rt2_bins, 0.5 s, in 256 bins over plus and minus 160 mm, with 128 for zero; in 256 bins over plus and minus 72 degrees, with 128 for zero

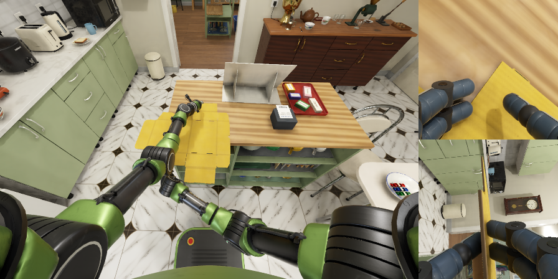R 522 294 3, 85 53 0, 0 0 100, 0, tips 0 -9 144, 12 6 146, -12 6 145. L 887 95 30, 72 6 -70, 40 -85 35, 27, tips 0 22 146, 12 -21 147, -12 -21 147. Base. Head 0 54. Camera 107 1 745, 58 0 -81, 0 -100 0

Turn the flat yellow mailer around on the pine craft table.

0 147 140 128 128 128 122 255 128 128 128 128 128 128 128 128 128 125 108 129 128 128 128 199 128 128 128 128 128 128 128 128 128 128 128 128 128 128
